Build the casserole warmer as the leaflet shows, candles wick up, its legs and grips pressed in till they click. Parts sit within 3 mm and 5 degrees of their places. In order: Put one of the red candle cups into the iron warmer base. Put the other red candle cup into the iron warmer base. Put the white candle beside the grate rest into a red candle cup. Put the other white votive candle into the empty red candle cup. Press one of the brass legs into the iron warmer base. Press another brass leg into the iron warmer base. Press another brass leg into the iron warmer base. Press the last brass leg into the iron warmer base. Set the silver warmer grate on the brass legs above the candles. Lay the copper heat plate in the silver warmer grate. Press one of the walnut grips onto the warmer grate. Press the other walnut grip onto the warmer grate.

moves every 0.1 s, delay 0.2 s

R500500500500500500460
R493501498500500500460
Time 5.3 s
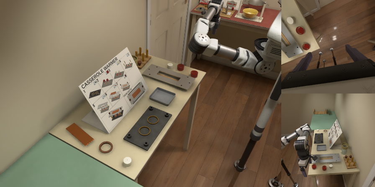C541 R606701613500600508565494576110e569661528

R482503494501499501460
R466505490502498504500
R450506486504496507469
R441511484505494509500
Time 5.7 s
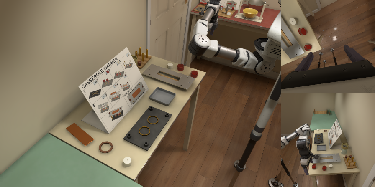C541 R598702610497600509564495577086e569663523

R439518483506493510500
R445530484505494510500
R454542487505494511500
R465552491505494511500e500527479
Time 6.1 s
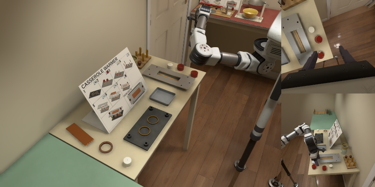C541 R573710603483597516557497582069e569669506

R476558494505494511500e499531484
R486554497504495509500
R494545498502497505500
R499530499501498502500
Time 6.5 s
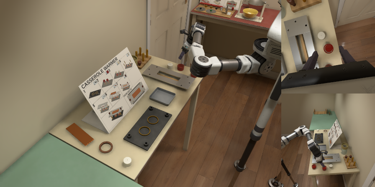C541 R562735600466592520550500587069e569680499

R500515500
hold
hold
R500501501
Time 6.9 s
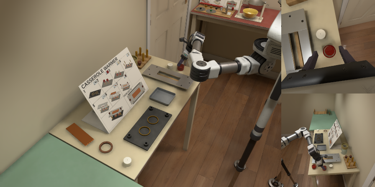C541 R562741600465592520549500587069e569684499

R501508501
R501515500500501500500
R501517500
R501517500
R501514500
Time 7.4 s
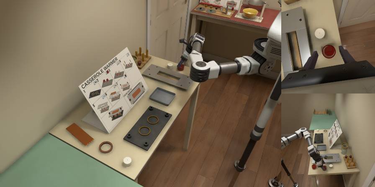C541 R562745600465592520550500587069e568687499

R500511500
hold
hold
R500500500
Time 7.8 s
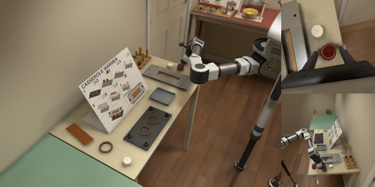C541 R562751600465592520550500587069e568689499

hold
R500500500500500500460
R500500500500500500460
R500500500500500500460
hold
R500500500500500500460
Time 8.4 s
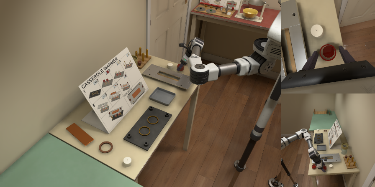C541 R562751600465592520550500587055e568689499

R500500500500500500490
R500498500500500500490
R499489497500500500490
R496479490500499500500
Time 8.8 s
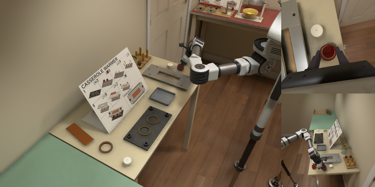C541 R562751600465592520550500587047e568689499

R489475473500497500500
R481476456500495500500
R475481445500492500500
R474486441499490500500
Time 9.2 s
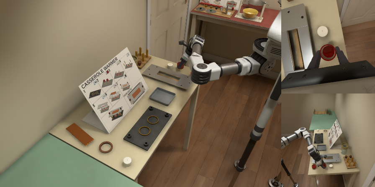C541 R559742592464591519547500588048e572684488

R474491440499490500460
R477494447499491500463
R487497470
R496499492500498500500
